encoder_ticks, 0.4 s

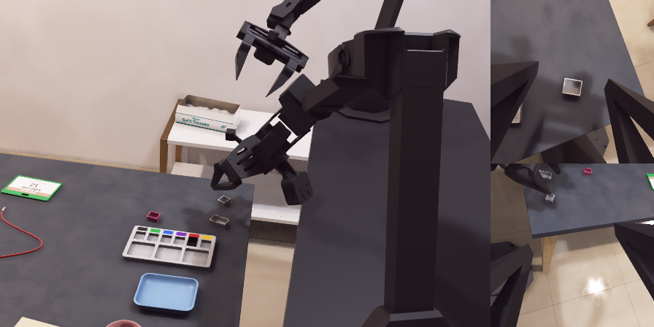R joints 41 -9 131 62 26 70, 311 -149 974, 25 72 -65, 92 3 38, 66. L joints 69 25 102 135 -35 77, 319 34 856, 53 -22 -82, -43 -90 -3, 54. Camera 193 830 1373, 10 -85 -51, -98 -17 10
2515,1944,3539,2750,2339,2842,66,2831,2335,3214,3579,1647,2920,54

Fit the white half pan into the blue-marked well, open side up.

2515,1944,3539,2750,2339,2842,66,2831,2344,3201,3605,1637,2909,54
